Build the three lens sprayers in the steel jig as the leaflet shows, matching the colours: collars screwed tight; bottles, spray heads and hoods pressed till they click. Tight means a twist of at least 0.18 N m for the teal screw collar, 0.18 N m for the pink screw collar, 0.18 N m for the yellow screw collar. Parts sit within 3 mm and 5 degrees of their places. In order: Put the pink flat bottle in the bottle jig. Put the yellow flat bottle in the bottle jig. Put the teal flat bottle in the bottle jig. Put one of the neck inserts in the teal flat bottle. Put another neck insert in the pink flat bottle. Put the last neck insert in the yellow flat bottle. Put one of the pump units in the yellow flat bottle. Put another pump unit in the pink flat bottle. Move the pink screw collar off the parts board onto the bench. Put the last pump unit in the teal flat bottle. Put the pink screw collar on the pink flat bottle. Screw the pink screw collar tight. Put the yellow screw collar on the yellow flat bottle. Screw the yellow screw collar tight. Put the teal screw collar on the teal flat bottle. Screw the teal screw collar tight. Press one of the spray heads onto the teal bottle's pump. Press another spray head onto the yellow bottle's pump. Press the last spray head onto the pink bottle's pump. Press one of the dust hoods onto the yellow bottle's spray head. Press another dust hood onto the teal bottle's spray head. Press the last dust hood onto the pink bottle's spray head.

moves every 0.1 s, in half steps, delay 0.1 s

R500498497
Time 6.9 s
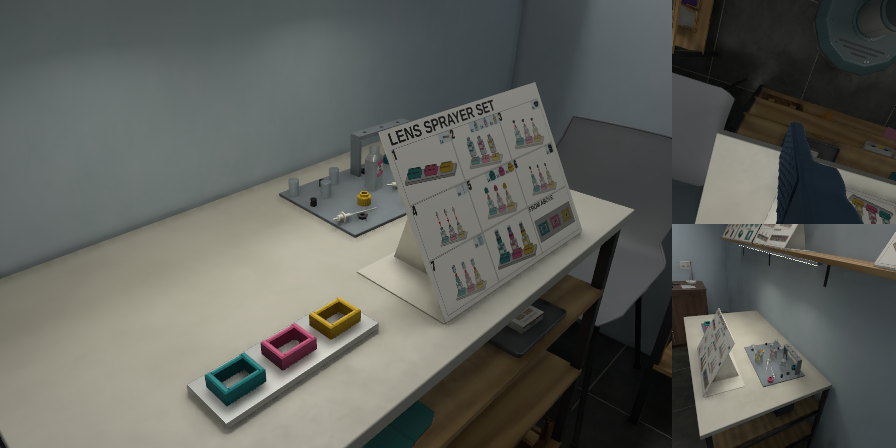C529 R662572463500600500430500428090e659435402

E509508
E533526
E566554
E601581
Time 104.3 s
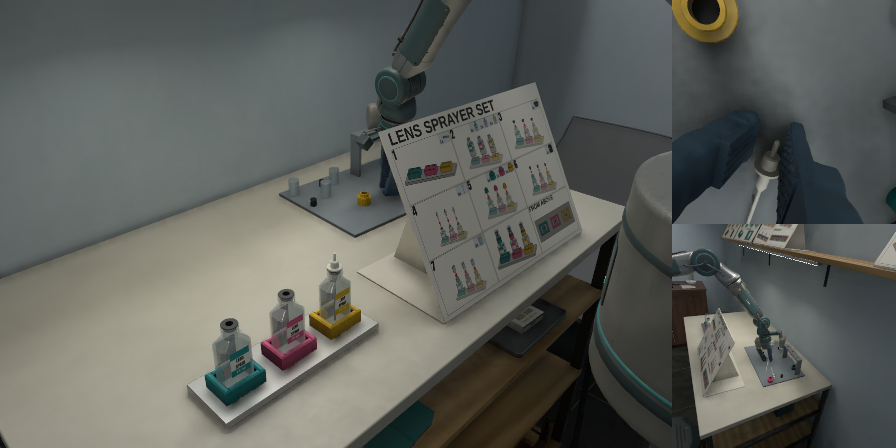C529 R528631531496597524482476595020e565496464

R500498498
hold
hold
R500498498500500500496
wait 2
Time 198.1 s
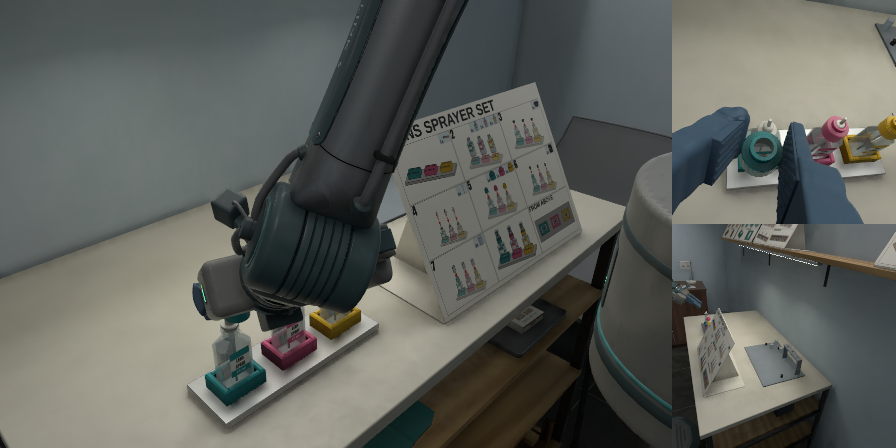C529 R475591374467565569590500543027e541467348

R484508543498500499500
R479516558
R481520553
R490528531
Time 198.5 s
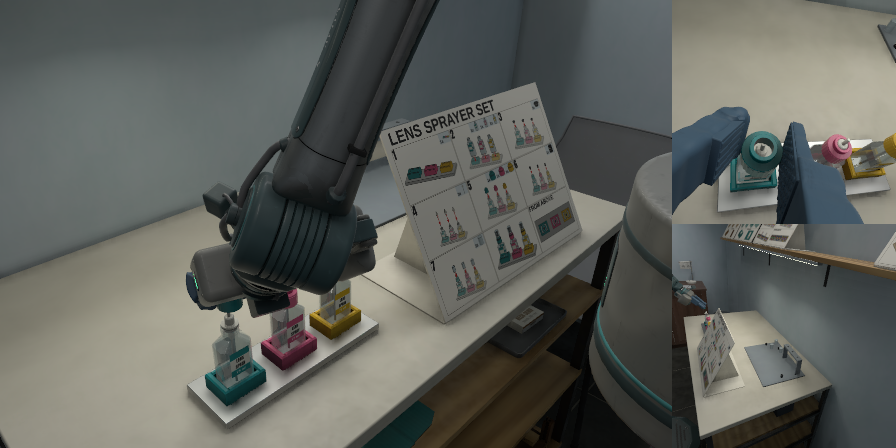C529 R471593382468566568590500543027e538468352

R497532510
R503530499
R504524500
R504514502
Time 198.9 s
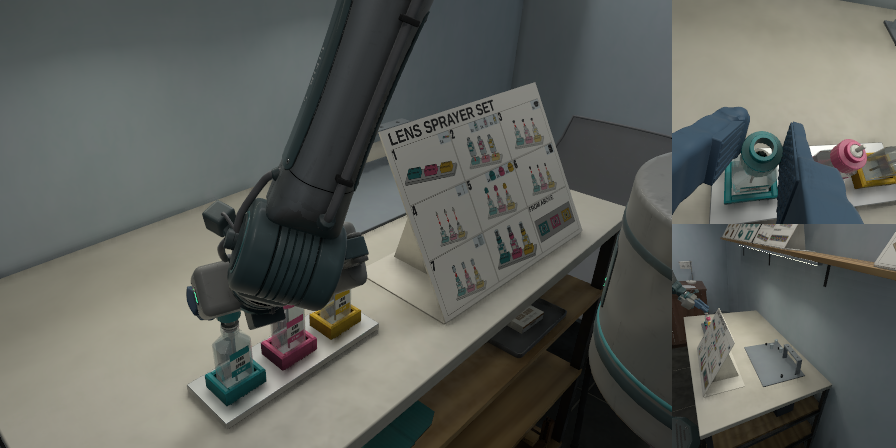C529 R470600384468565569590500543027e534474354

R504510502
R502506501
R502504501
R502504501
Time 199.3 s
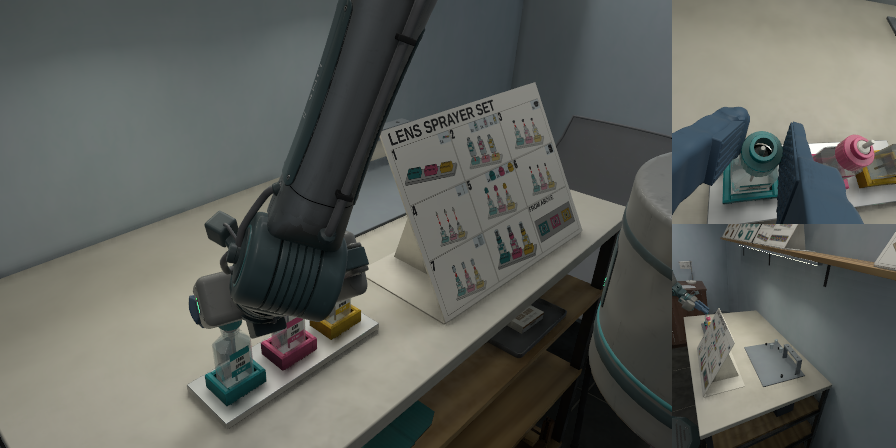C529 R470602385467565568590500543027e533476354

R503506499
R503504499
hold
hold
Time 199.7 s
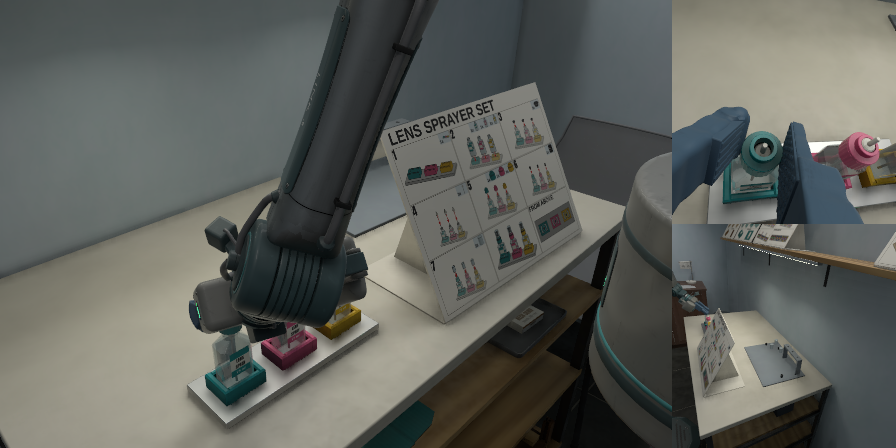C529 R469604385467565568590500543027e532477354

R502498501
R503500499500500500511
hold
hold
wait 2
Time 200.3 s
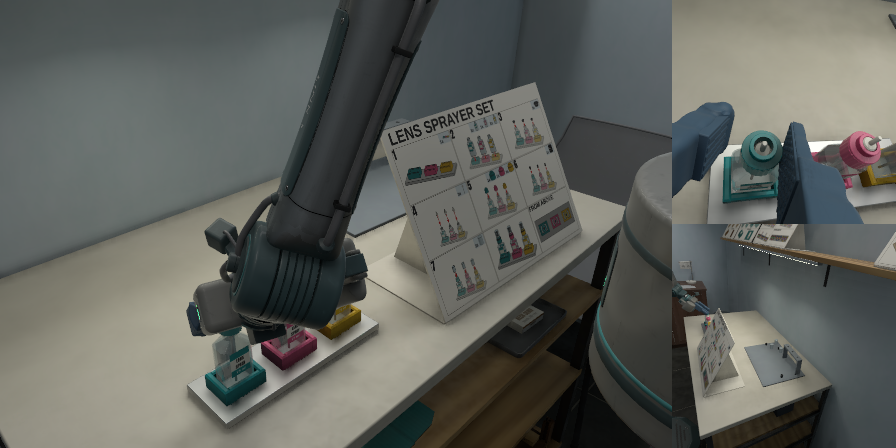C529 R469604385468565568590499543039e532478354

R504496502
R505496503498500499500
R506498501493494497500
R504500500484486492500
R502502501475478487500
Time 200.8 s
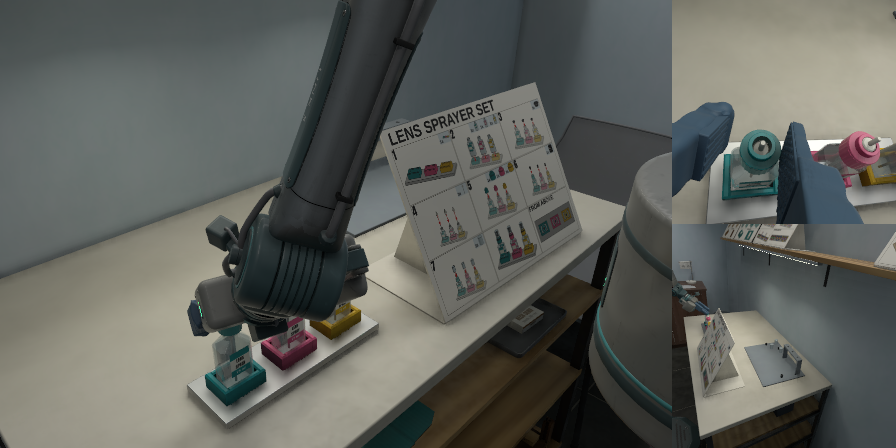C529 R470604385467568566589499546039e533476354

R500502500468472483500
R501504498465468477500
R502504497466468472500
R501502496469472474500
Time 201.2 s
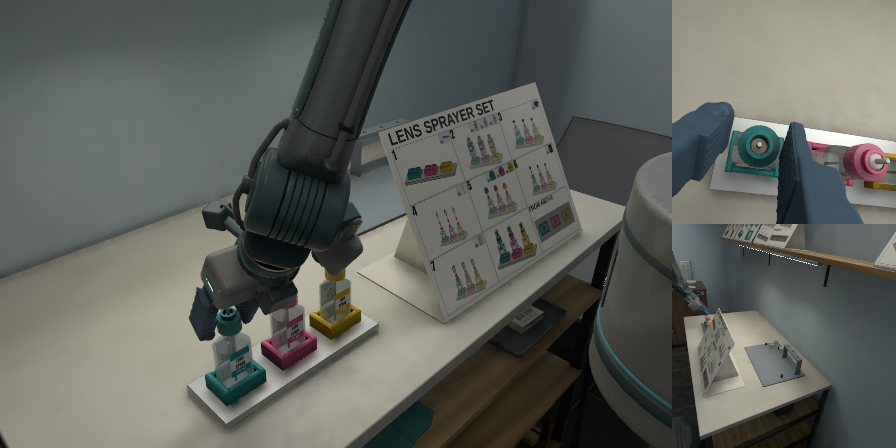C529 R469605384467584543578500562039e535468364

R501500496473474477500
R503498497477476478500
R503498500480476477500
R503500500481476476500
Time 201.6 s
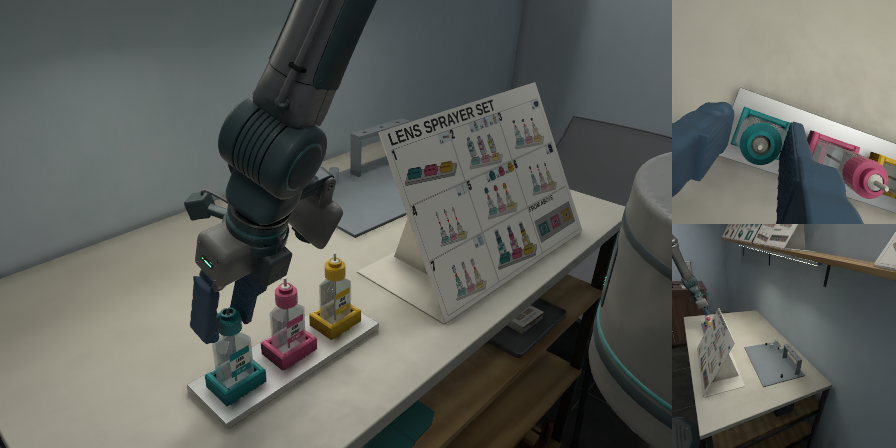C529 R469606384476595522566499575039e536465373

R504500499481476474500
R506500498480472470500
R505498494479468471500
R504498495485466476500
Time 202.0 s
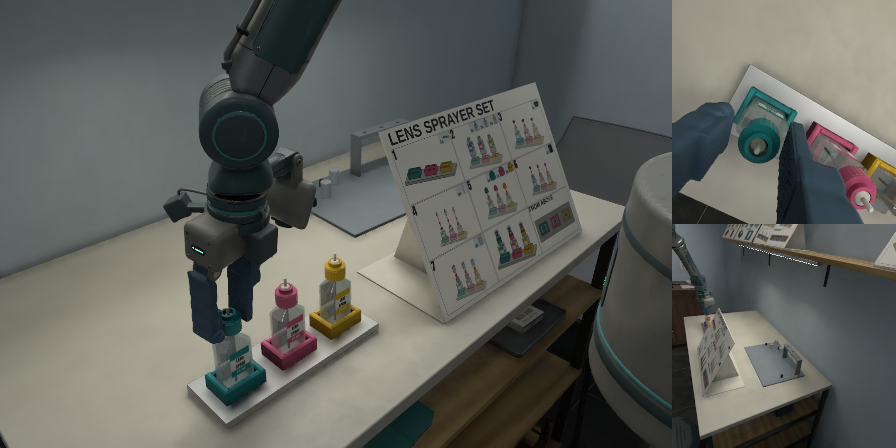C529 R469606384492599506551499586039e534467380

R503496496492470486500
R503498496497476495500
R501496497499486498480
R502496499500494500500
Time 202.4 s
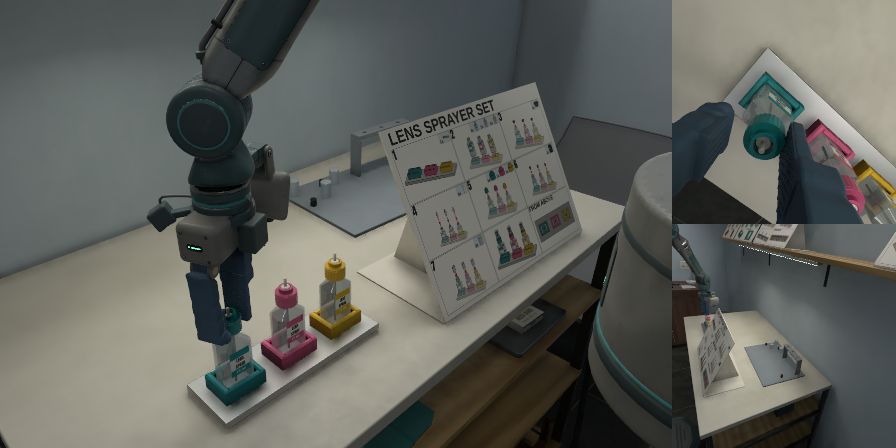C529 R469606383500600500533500594039e532470382

hold
hold
hold
hold
hold
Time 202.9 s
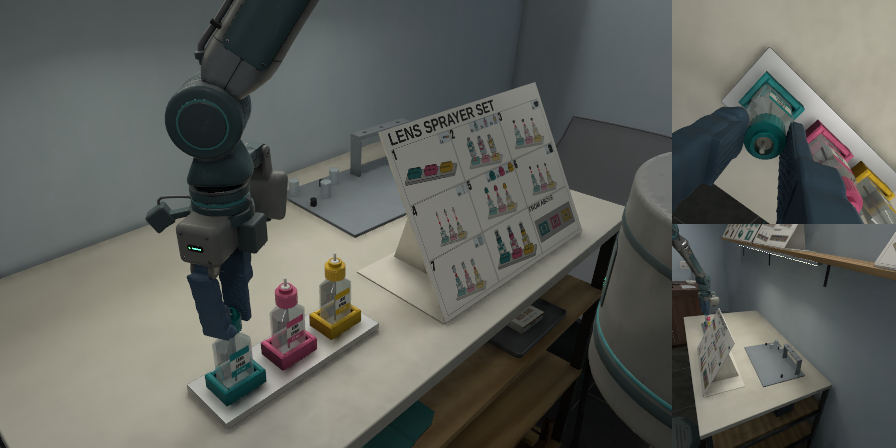C529 R469606383501600501532499595028e532470382

hold
R502498499
R502500499499504503500
R506500498499524503500
R508500497498550501500
R510500494500584500500
R511500492500608500500
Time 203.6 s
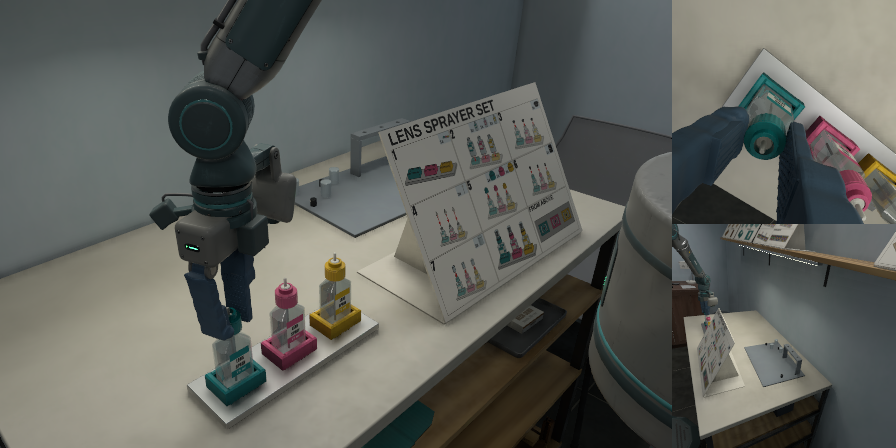C529 R470606383500600500547500588028e532470382

R512502489498622501500
R509502487499626502500
R505500487499626502500
R504500487500626500500
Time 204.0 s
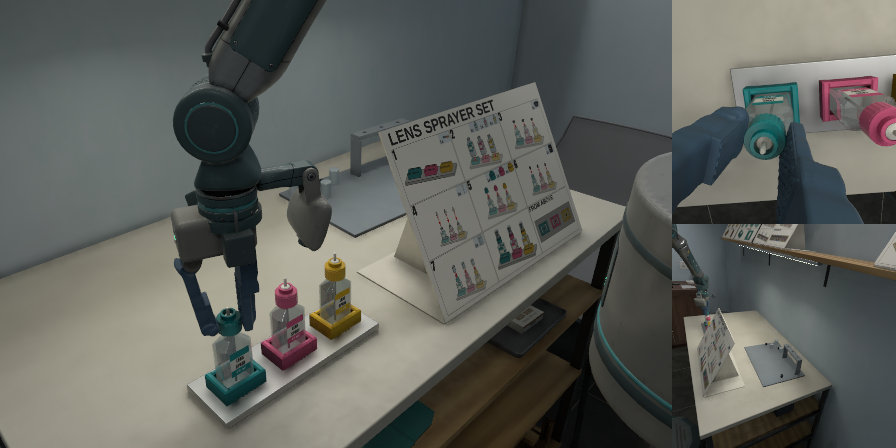C529 R471607380500600500596500528028e532469381

R501500488500624500500
R498500488500624502500
R496500491499626503500
R494500492499626503500
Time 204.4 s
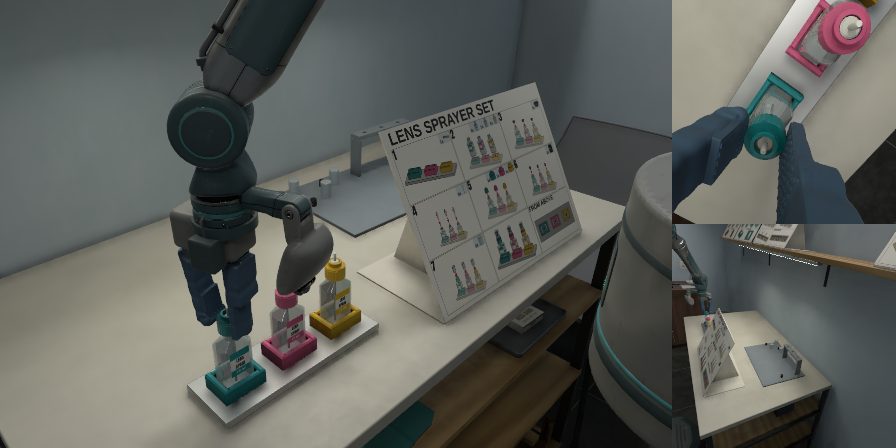C529 R470607377500600501577500436028e532470379

R493500496499626501500
R492500498500626500500
R491500501500626500500
R494500503500626502500
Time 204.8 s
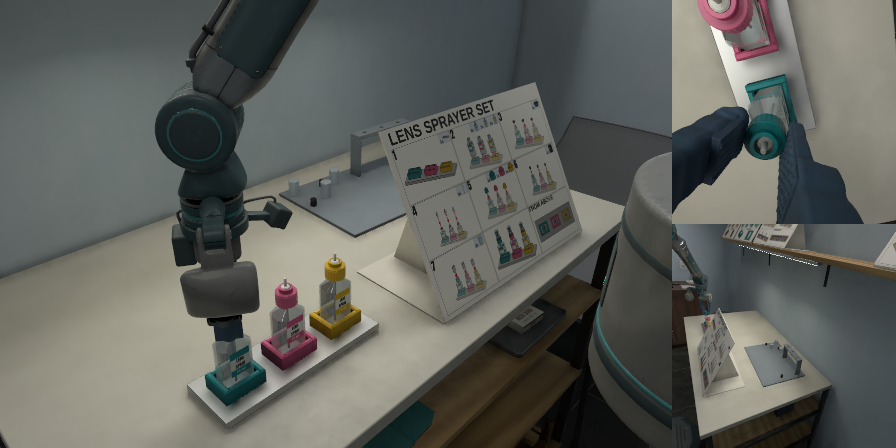C529 R468607376500600500512500401028e531471379

R495500507500626502500
R496500508500626500500
R497500511500626500500
R500500511500626500500
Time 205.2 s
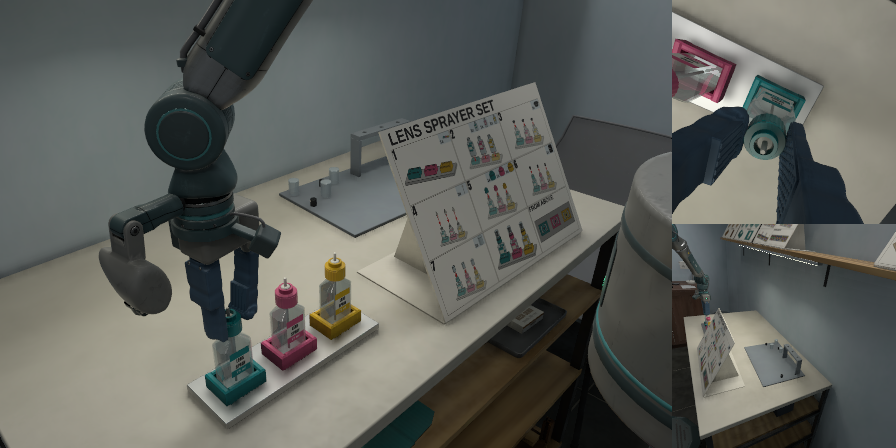C529 R465607377500600500432500427028e531473379

R504500512500626500500
R506500513500626500500
R508500511500626500500
R511500511500624500500
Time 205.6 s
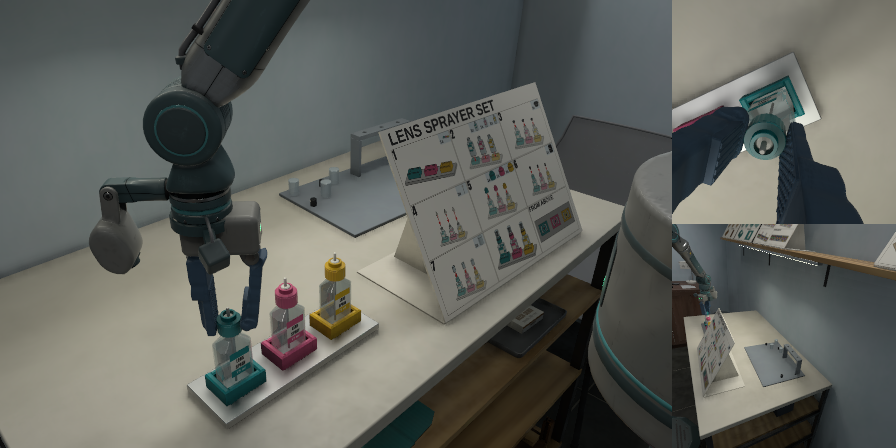C529 R464607380500600500400500505028e530473381

R513500509500624500500
R515500508500622500500
R514500504500602500500
R512500501500576500510
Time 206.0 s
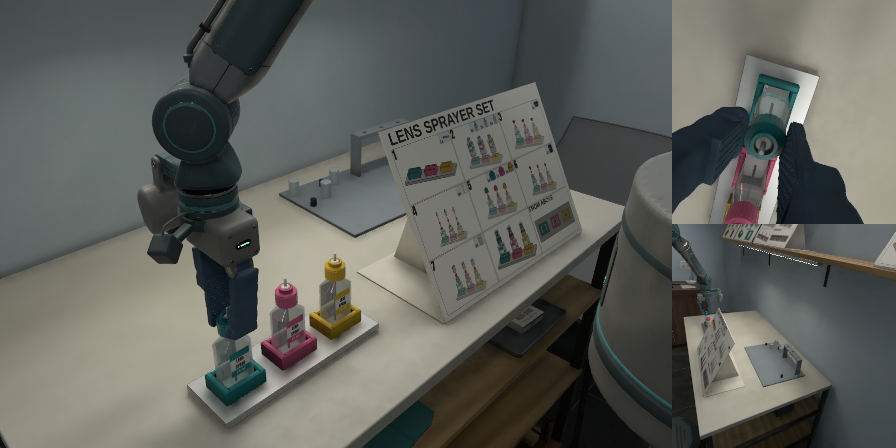C529 R466607383500600500439500579028e531472382

R507500499501542498509
hold
hold
R504498499500496500500
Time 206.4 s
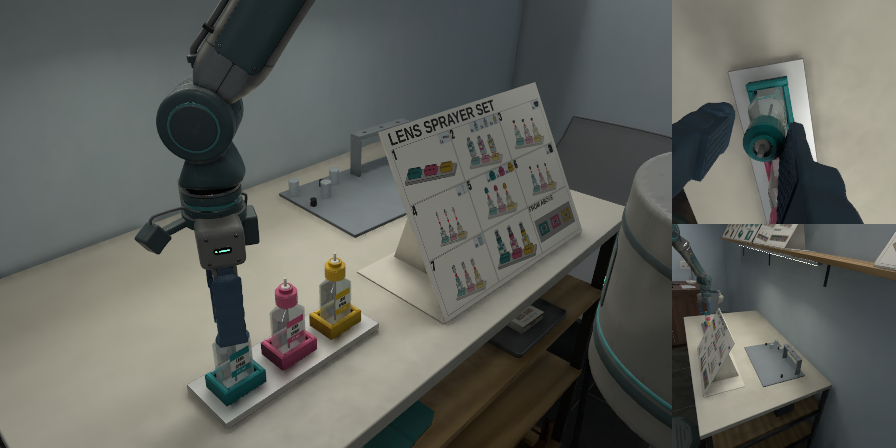C529 R467607383500600500470500595037e531472382

R503498499500476500500
R498496499500450500500
R493496495500418500500
R490496493500394500500
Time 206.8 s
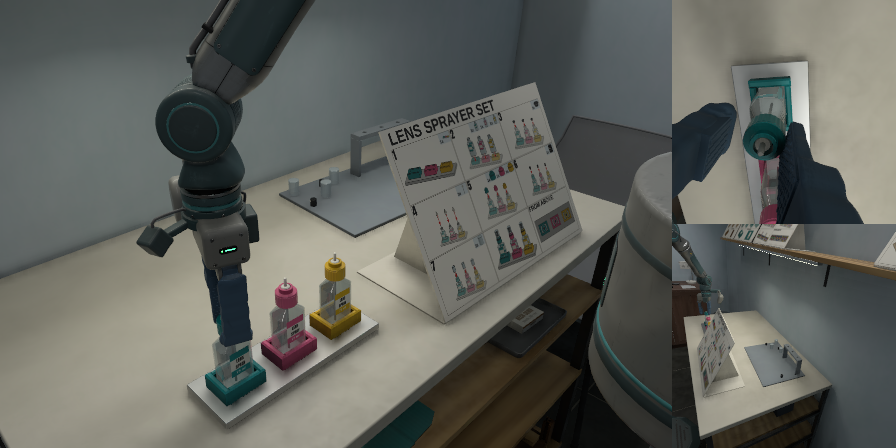C529 R466607383500600500455500589037e531472382

R491496489500382500500
R493496487500380500500
R500496484500380500500
R502498482497380499500
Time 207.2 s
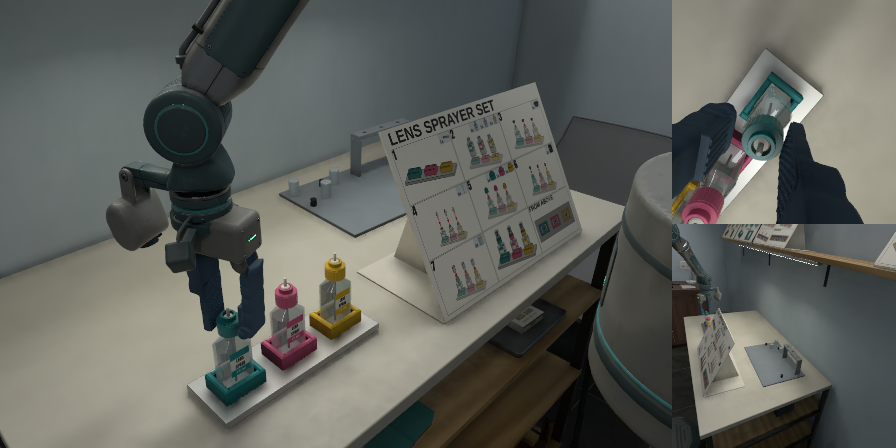C529 R464607381500600501405500532037e530474381

R506498481498378500500
R508498485500378500500
R513496485500380500500
R516496488500380500500
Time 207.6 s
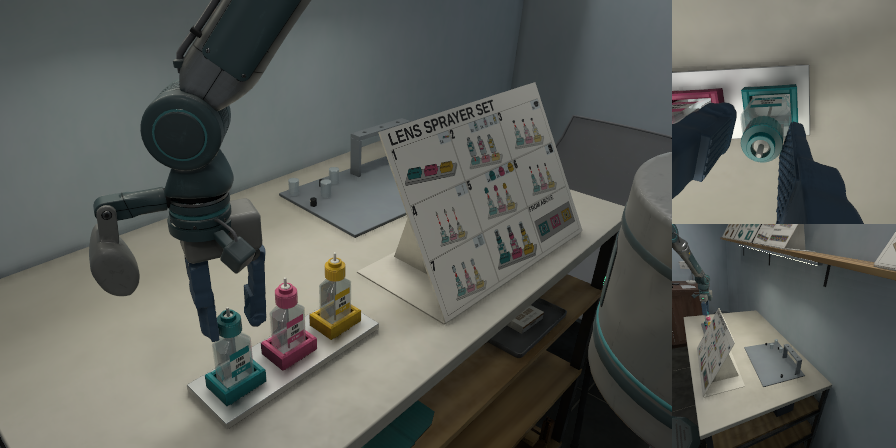C529 R464607377500600500414500449037e530473379

R518496492499380499500
R518496494499380498500
R519498498499380498500
R520498500500378500500
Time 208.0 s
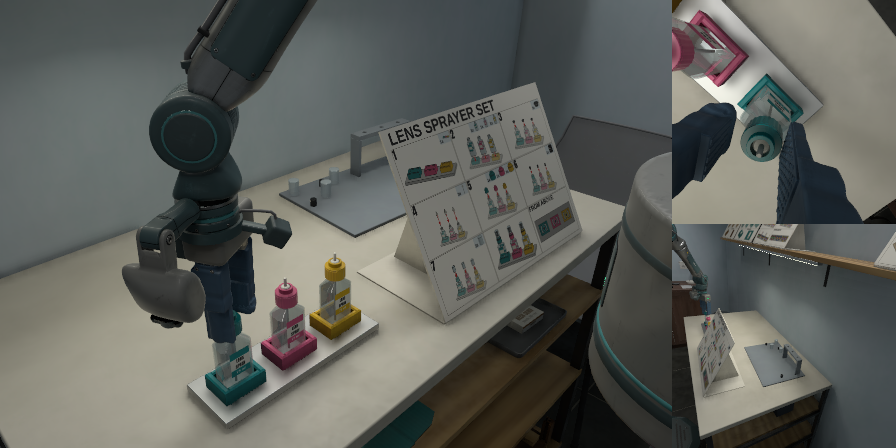C529 R467607376500600500480500402037e531472378

R518496504500378500500
R519496508500380500500
R515496511500380500500
R513498512500384500500
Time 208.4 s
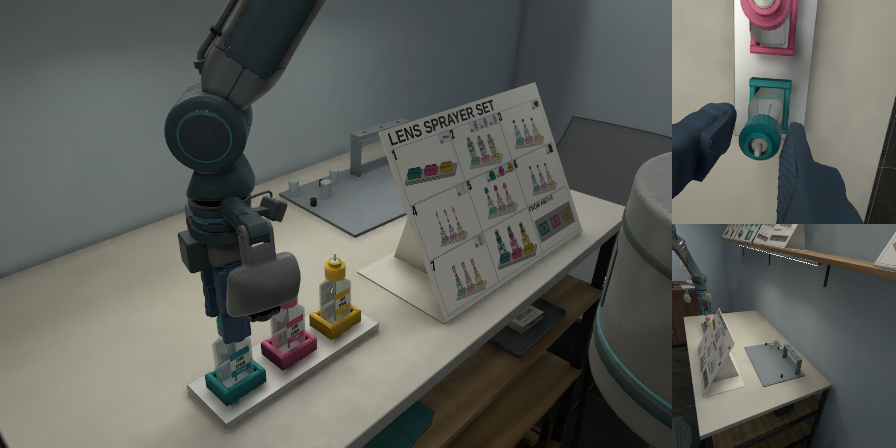C529 R471607377500600500569500427037e532469379

R506496513500402500500
R502496512502428499482
R500496506502460499500
R502498501
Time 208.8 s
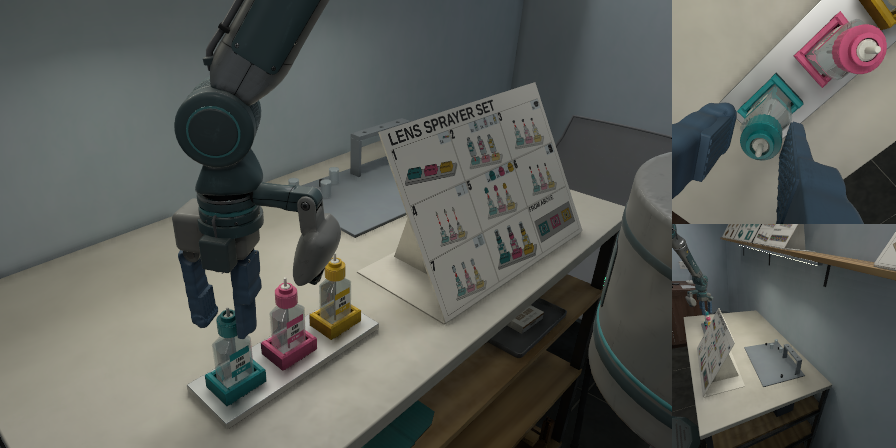C529 R472607379500600500597500477037e533469380

hold
hold
hold
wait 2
R504498497500524500500
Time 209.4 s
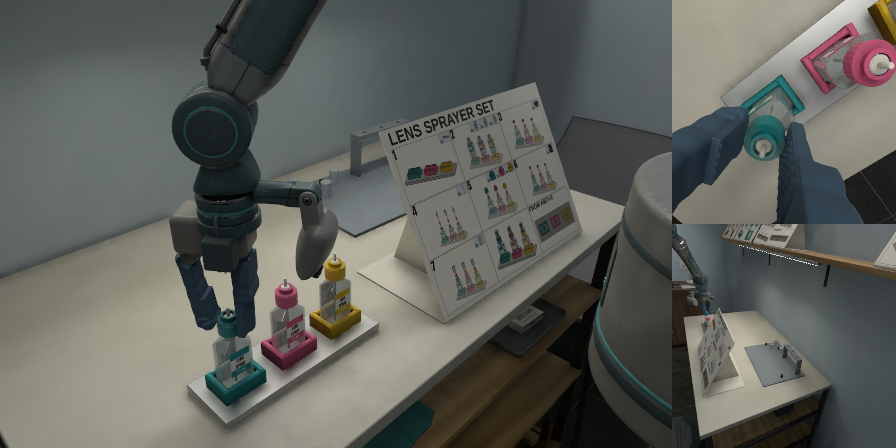C529 R471607379500600500599500484028e532469380

R501498494500552500500
R498498490500584500500
R497498491501606502500
R493498490499618503500
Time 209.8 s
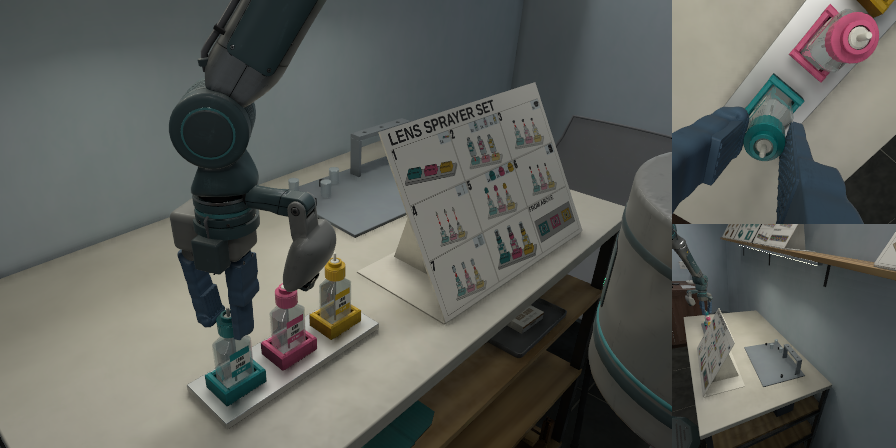C529 R471607378501600500589500454028e532470379

R492498494500622503500
R491498495500622503500
R489498499501622503500
R489498501500622502500
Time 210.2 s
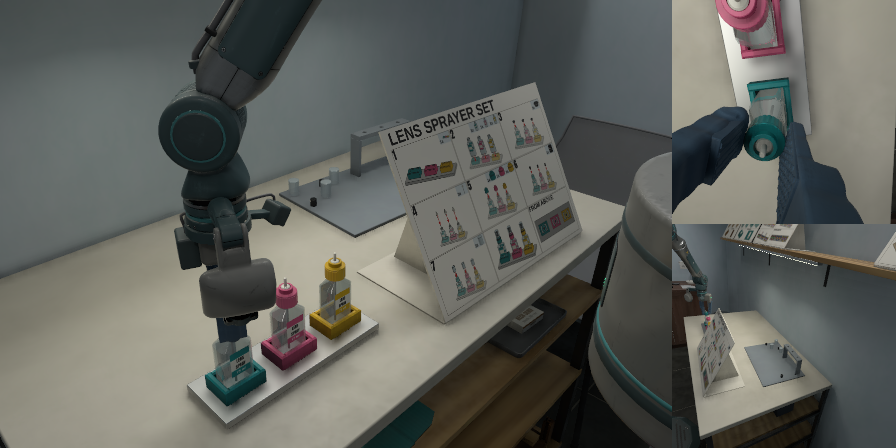C529 R469607376500600500525500403028e531471379

R490498504500622502500
R493498507502620500500
R493498509501620502500
R496498512501622502500
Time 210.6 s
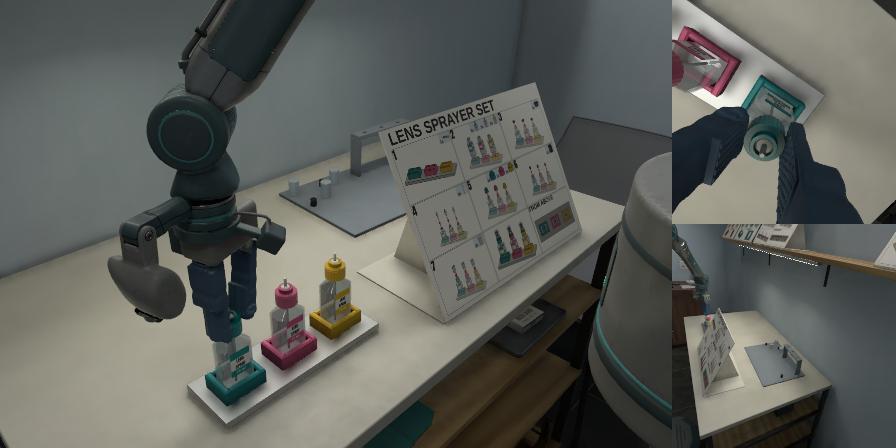C529 R466607377500600500444500417028e531473379

R499498513501622501500
R502498515500622500500
R506498515500622500500
R508498515500622500500
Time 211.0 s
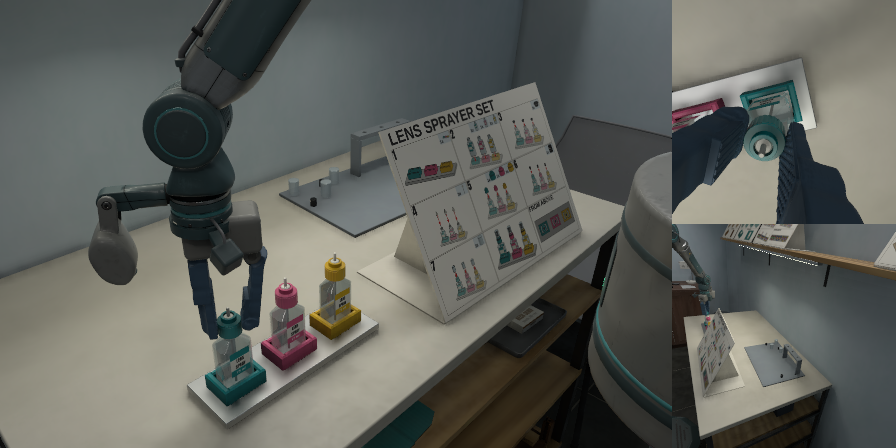C529 R464607379500600500401500488028e530473380

R511498513502616500500
R511498509502596499500
R511498508502572499510
R510498503500540500509
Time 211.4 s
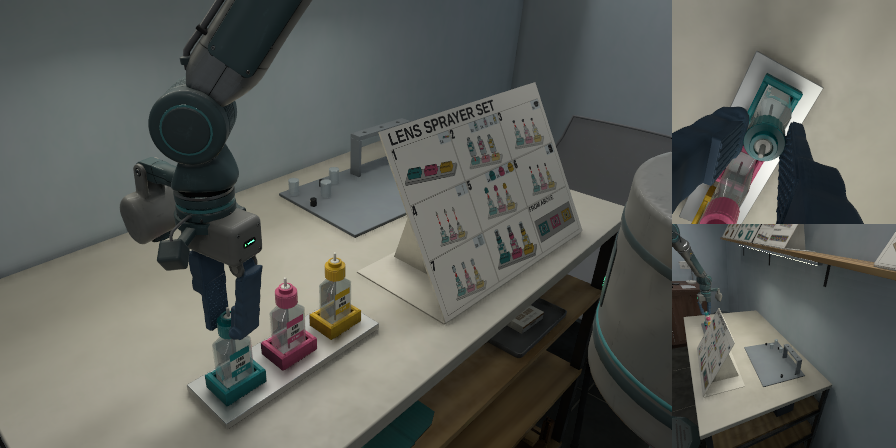C529 R465607382500600500421500562028e530473382

hold
hold
R506496500501496498500
R501496498501476498500
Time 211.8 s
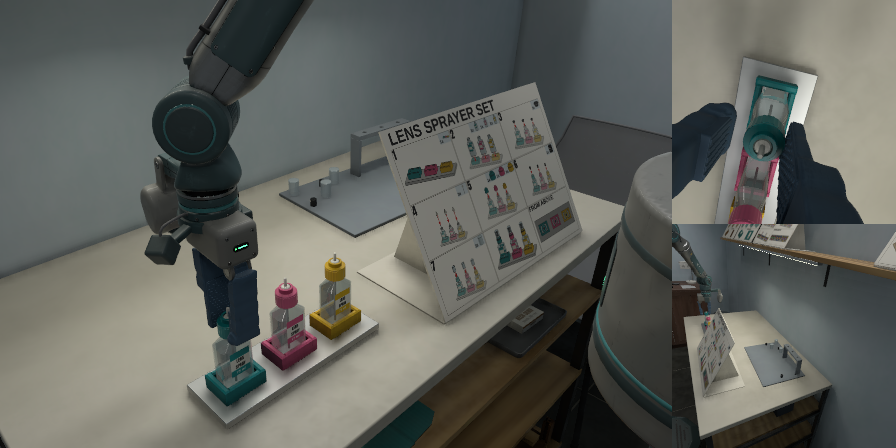C529 R465608382499600500434500575037e530473382

R498496496500450500500
R494498492500416500500
R494498487500392500500
R498498485499380498500
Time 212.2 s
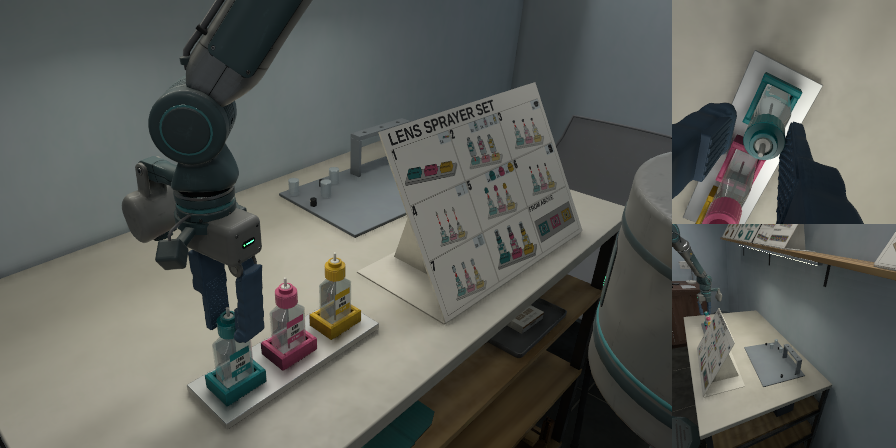C529 R464608381500600501409500542037e530474381

R503496484499378498500
R506496483500378500500
R508496483498380500500
R511498487498380499500
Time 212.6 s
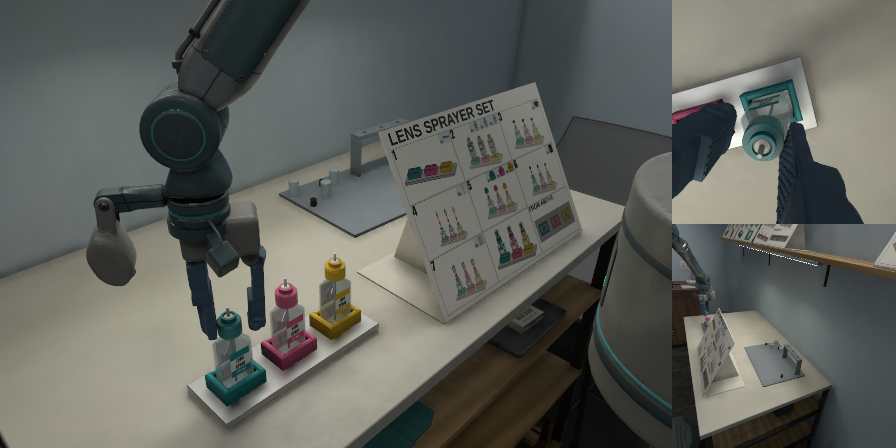C529 R464607378500600501405500469037e530474379

R515498490500380500500
R518498492500378500500
R520496493500378500500
R521496497499380498500
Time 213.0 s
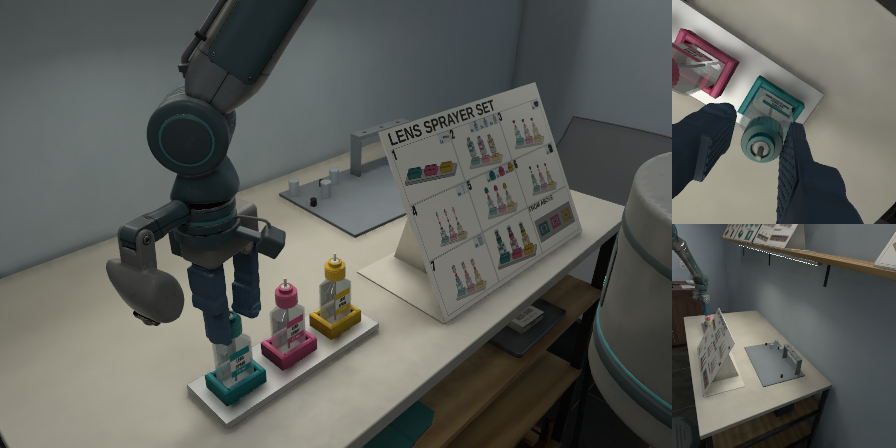C529 R466608376500600501460500408037e531473378

R520496500500380498500
R518496504500380500500
R517498508500378500500
R516496512500378500500
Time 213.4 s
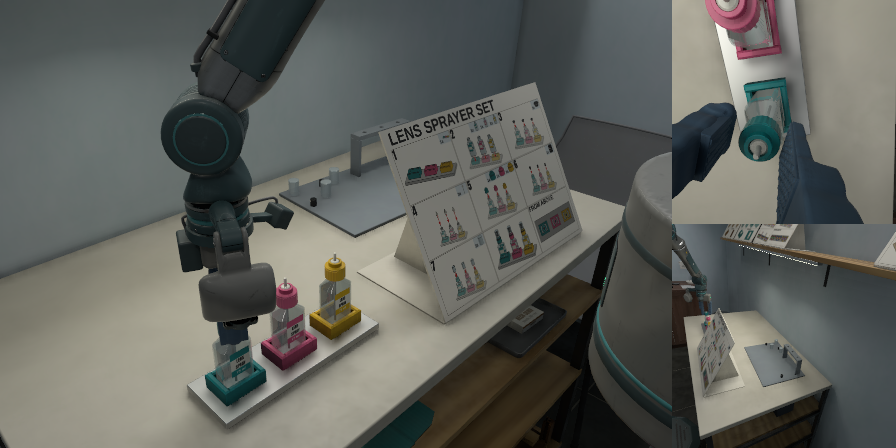C529 R470608376500600500542500409037e532470378

R512496514500384497500
R506496513500404500500
R501498511500428500482
R502498506500460500500
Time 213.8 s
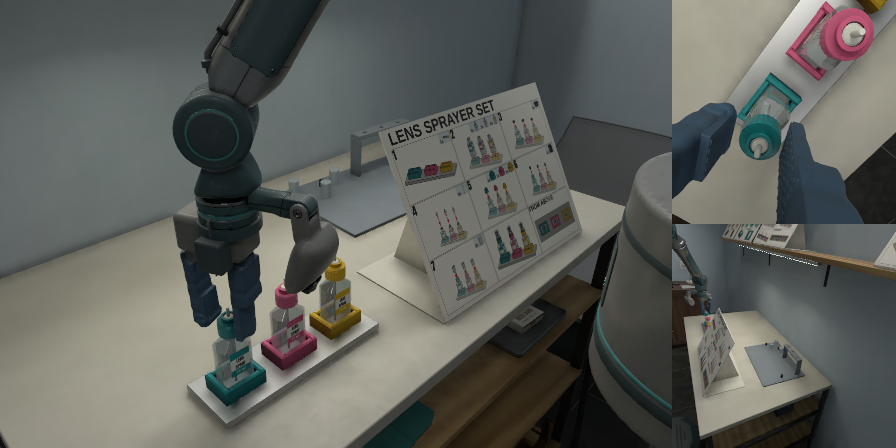C529 R472607378500600500594500466037e532469380

hold
hold
R504496499
hold
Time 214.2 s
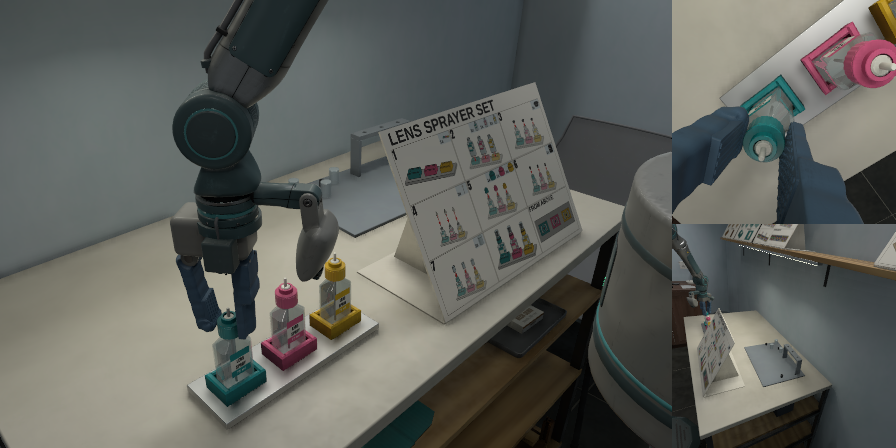C529 R471608379500600500599500484028e532470380

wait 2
R504496497500524502500
R501496494500552502500
R498496490500584502500
R496496489501606502500
